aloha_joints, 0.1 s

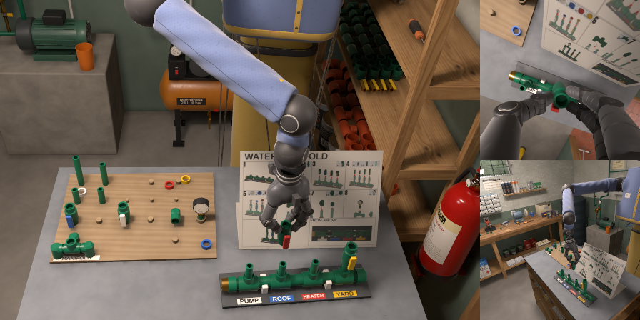R joints 93 11 -111 79 -68 10 39, 837 50 1040, -4 5 -100, -48 87 7, 20, tips 0 -22 176, 15 20 177, -15 21 178. Torso joints 914. Base. Camera 1747 -44 2092, -73 -3 -68, -8 100 5
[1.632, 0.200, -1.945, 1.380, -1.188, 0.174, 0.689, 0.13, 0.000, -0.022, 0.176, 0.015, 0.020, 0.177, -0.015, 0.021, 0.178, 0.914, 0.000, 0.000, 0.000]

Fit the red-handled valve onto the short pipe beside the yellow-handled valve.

[1.625, 0.106, -1.951, 1.270, -1.190, 0.202, 0.677, 0.03, 0.000, -0.017, 0.175, 0.015, 0.017, 0.176, -0.015, 0.016, 0.176, 0.918, 0.000, 0.000, 0.000]
